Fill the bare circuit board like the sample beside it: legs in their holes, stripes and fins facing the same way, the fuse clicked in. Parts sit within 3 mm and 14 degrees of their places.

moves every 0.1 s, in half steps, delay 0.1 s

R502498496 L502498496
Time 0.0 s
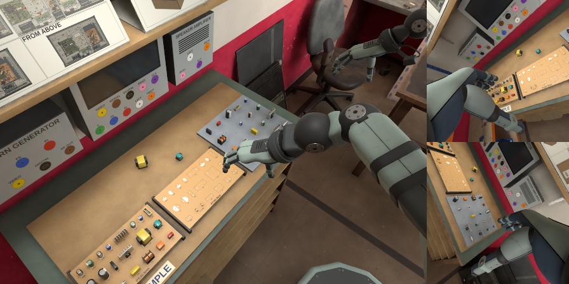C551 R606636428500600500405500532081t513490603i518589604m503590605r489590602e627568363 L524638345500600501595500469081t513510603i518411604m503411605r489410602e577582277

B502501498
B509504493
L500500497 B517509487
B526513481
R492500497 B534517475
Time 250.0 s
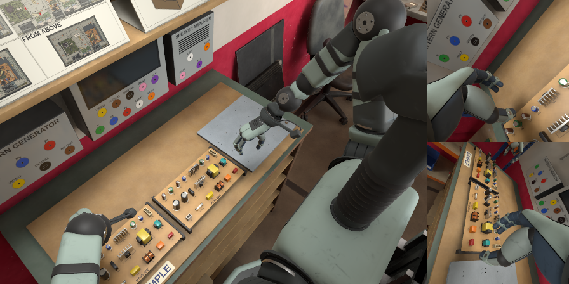C551 R533682393501600500403501476045t512510604i520568605m506568605r492534555e583571388 L427686327500600501576501435044t512489604i520433605m505433606r491466555e457613247

hold
hold
hold
hold
hold
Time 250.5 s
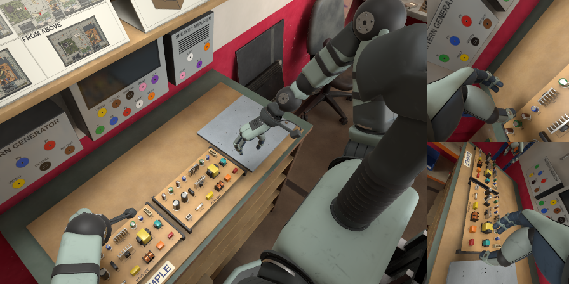C551 R533682393501600500403501476045t512510604i520568605m506568605r492534555e583571388 L427686327500600501576501435044t512489604i520433605m505433606r491466555e457613247

hold
hold
hold
hold
hold
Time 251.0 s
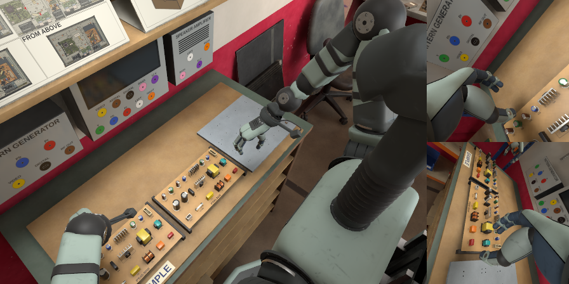C551 R533682393501600500403501476045t512510604i520568605m506568605r492534555e583571388 L427686327500600501576501435044t512489604i520433605m505433606r491466555e457613247

done
